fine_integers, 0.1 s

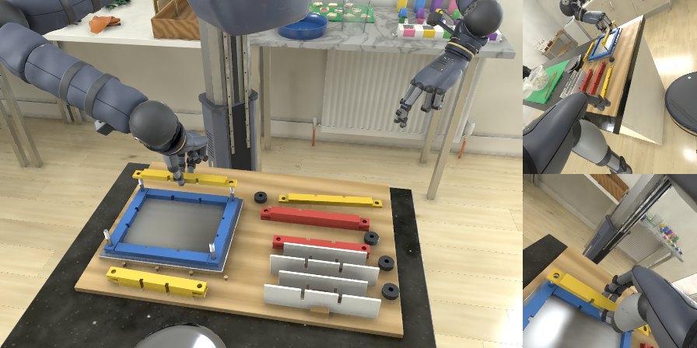R 270 -330 92, -2 2 -100, -70 71 3, 14, tips 15 32 124, 24 61 125, 6 61 125, -10 43 56, -20 38 54. L 440 180 147, 0 0 -100, 5 100 0, 96, tips 15 12 123, 24 -105 124, 6 -106 125, -10 -40 67, -21 -39 60. Base. Camera 930 -574 635, -65 43 -62, 56 83 -2
26975,-32989,9244,11842,-28974,-405,1415,1508,3189,12424,2434,6064,12545,614,6145,12499,-1021,4263,5624,-2014,3769,5397,43964,18016,14652,-836,-31386,-32,9600,1515,1230,12299,2402,-10548,12431,596,-10619,12530,-1036,-4003,6656,-2118,-3857,6012,0,0,0

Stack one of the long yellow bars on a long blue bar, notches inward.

26916,-32948,8921,11835,-28975,-400,0,1830,5957,11287,2162,4626,11988,542,4861,11915,-1045,4292,5563,-1923,3769,5431,43967,18039,14645,-836,-31384,-30,9600,1507,1197,12309,2365,-10557,12427,550,-10620,12530,-1038,-4002,6678,-2081,-3856,5990,-1,0,2
